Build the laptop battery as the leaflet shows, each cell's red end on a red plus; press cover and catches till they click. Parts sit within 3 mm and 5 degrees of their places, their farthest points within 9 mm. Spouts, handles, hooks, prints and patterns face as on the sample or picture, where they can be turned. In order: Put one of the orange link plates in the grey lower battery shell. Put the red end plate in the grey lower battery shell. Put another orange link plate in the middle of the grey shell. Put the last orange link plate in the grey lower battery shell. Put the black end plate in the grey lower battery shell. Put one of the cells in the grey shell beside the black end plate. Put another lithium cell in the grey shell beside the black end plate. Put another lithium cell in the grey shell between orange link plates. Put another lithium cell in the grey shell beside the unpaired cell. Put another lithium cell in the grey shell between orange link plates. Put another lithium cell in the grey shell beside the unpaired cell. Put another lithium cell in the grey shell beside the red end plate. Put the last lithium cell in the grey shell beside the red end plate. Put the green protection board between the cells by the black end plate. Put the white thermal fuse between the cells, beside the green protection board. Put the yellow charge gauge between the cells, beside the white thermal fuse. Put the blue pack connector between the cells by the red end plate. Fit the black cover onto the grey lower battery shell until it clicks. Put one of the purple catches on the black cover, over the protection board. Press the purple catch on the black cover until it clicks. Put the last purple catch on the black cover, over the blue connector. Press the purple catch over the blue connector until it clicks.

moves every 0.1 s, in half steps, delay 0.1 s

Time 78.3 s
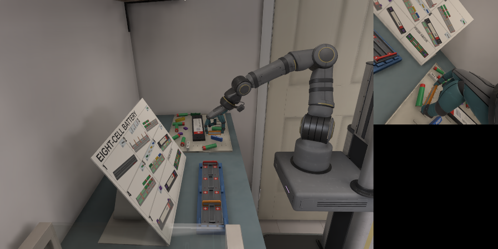C524 R522611473500600500400500508033t513508605i513570606m505537553e624543480

R478502360
R476500359
R478500357e453488437
R478500357e454492432
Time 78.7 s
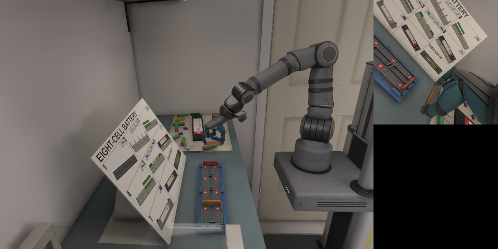C524 R519612449500600500400500508033t513508605i513570606m505537553e617539469

R479500359
R478500363
R478502370
R481506380
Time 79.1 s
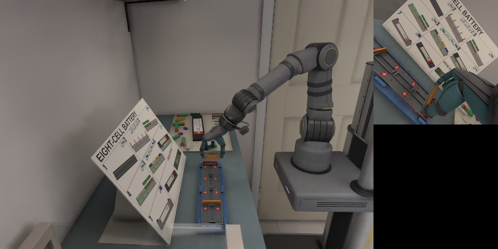C524 R515612426500600500400500508033t513508605i513570606m505537553e610537455

R485514398
R487520418
R490528447
R493534472e495514454
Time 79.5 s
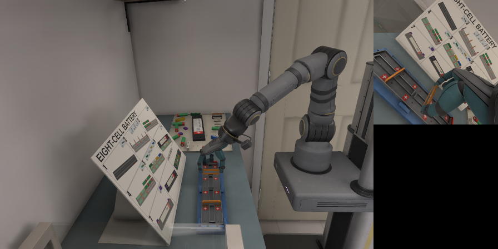C524 R513614408500600500400500508033t513508605i513570606m505537553e607540438

R497532490e499510469
R498528499
R500522503
R500518503
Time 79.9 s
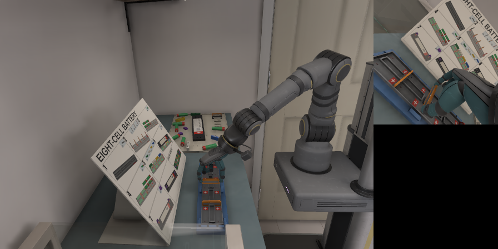C524 R512619404500600500400500507033t513508605i513570606m505537553e606542432

R500512503
hold
hold
hold
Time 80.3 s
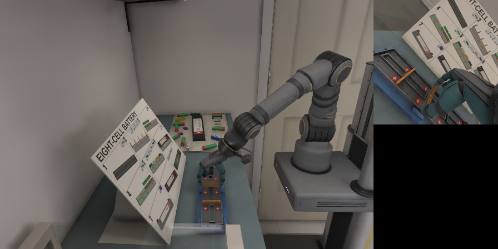C524 R512621404500600499400500507033t513508605i513570606m505537553e606542430

R499500502
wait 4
R499500504
hold
hold
hold
